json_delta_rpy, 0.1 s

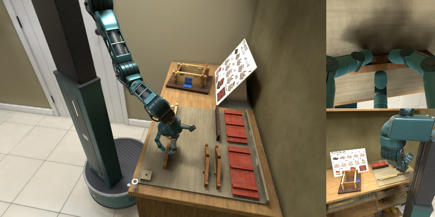R -46 -507 38, -15 -9 -98, -99 1 15, 27, tips 0 -22 152, 19 11 152, -19 11 152. Base. Camera -489 -847 704, 60 50 -62, 64 -77 0

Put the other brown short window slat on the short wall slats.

{"arm": {"grip": 0.12, "thumb": {"thumb_x": 0.0, "thumb_y": 2.1, "thumb_z": 0.0}, "index": {"index_x": -2.1, "index_y": -1.0, "index_z": 0.0}, "middle": {"middle_x": 4.1, "middle_y": -2.7, "middle_z": -2.1}}}
